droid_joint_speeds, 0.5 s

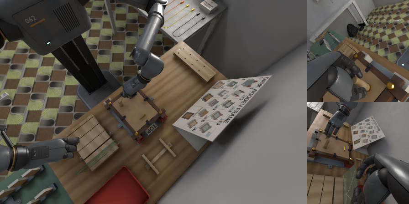R joints 67 94 -61 114 120 -54 -30, 542 -259 247, 1 1 -100, 49 87 1, 9, tips 17 28 108, 25 64 109, 6 44 75, -13 40 66. L joints 45 56 -46 114 99 -73 -49, 475 81 115, 0 1 -100, 26 97 1, 21, tips 17 -28 123, 25 -66 125, 6 -65 124, -13 -40 65. Torso joints 655. Base. Camera 751 -66 805, -22 26 -94, 68 73 4

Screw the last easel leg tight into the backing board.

[0.00, 0.00, 0.00, 0.00, 0.00, 0.00, 0.00, 0.91, 0.000, 0.000, 0.000, 0.000, 0.000, 0.000, 0.000, 0.000, 0.000, 0.000, 0.000, 0.000, -0.41, 0.18, -0.11, 0.62, -1.69, 0.37, 2.52, 0.77, 0.000, 0.000, 0.000, 0.000, 0.000, 0.000, 0.000, 0.000, 0.000, 0.000, -0.001, 0.002, 0.000, 0.000, 0.000, 0.000]
